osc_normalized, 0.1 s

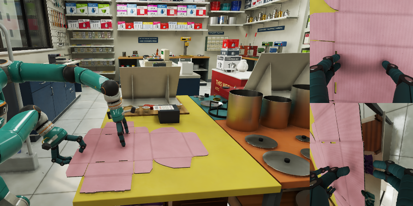R 470 -74 817, 61 0 -79, -79 0 -61, 48, tips 0 -33 129, 12 32 131, -12 32 130. L 652 41 841, 20 4 -98, 0 -100 -4, 100, tips 0 58 146, 12 -58 147, -12 -58 147. Base. Camera 713 -809 1254, 9 95 -29, 100 -10 0

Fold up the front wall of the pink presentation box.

[0.000, 0.000, 0.000, 0.000, 0.000, 0.000, 0.24, 0.000, 0.000, 0.000, 0.000, 0.000, 0.000, 0.000, 0.000, 0.000, 0.000, 0.000, 0.000, 0.000, 0.000, 0.000, -0.61, 0.000, 0.000, 0.000, 0.000, 0.000, 0.000, 0.000, 0.000, 0.000, 0.000, 0.000, 0.000]
